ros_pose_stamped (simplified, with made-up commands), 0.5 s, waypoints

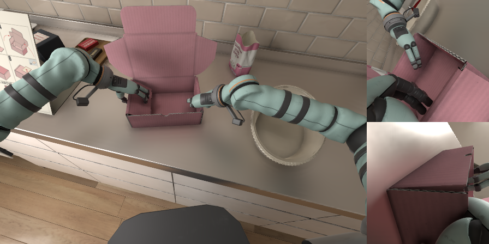R 504 -112 27, 61 -4 -79, 6 100 -1, 3, tips 13 32 103, 16 48 104, 4 48 104. L 515 99 53, 18 -10 -98, 5 99 -10, 46, tips 13 -12 105, 17 -71 105, 3 -70 105. Base. Head -7 50. Camera 123 -7 485, 56 -8 -83, -12 -99 2
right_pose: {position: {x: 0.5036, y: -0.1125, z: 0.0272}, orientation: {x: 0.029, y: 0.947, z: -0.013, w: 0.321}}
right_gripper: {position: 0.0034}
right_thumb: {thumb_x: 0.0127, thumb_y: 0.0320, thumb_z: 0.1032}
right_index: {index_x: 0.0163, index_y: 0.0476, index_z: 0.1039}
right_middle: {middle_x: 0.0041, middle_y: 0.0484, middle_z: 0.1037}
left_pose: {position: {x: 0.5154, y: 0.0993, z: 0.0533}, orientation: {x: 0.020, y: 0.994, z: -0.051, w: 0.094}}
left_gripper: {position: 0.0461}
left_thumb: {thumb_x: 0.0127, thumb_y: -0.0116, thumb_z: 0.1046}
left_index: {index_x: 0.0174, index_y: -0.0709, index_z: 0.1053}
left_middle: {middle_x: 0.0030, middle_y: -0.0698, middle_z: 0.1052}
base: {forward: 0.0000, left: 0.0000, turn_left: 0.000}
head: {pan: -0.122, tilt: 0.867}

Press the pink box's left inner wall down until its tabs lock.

right_pose: {position: {x: 0.5047, y: -0.1154, z: 0.0211}, orientation: {x: 0.023, y: 0.939, z: -0.007, w: 0.343}}
right_gripper: {position: 0.0000}
right_thumb: {thumb_x: 0.0174, thumb_y: 0.0619, thumb_z: 0.0857}
right_index: {index_x: 0.0168, index_y: 0.0290, index_z: 0.0947}
right_middle: {middle_x: 0.0043, middle_y: 0.0399, middle_z: 0.0994}
left_pose: {position: {x: 0.5157, y: 0.1030, z: 0.0394}, orientation: {x: 0.023, y: 0.991, z: 0.009, w: 0.130}}
left_gripper: {position: 0.0287}
left_thumb: {thumb_x: 0.0131, thumb_y: -0.0211, thumb_z: 0.1036}
left_index: {index_x: 0.0174, index_y: -0.0623, index_z: 0.1053}
left_middle: {middle_x: 0.0030, middle_y: -0.0641, middle_z: 0.1053}
base: {forward: 0.0000, left: 0.0001, turn_left: 0.000}
